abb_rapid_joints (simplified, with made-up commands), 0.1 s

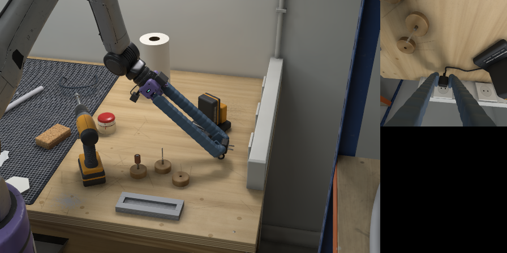R joints -31 51 111 -87 46 158, 800 115 72, 52 -53 -67, 73 69 2, 34. Torso joints 307. Camera -70 -1074 1106, 45 70 -55, 84 -54 0
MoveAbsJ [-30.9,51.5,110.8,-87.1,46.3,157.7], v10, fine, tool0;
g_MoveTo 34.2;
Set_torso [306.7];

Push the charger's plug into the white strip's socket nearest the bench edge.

MoveAbsJ [-32.4,54.5,110.4,-90.6,51.4,160.7], v150, fine, tool0;
g_MoveTo 0.0;
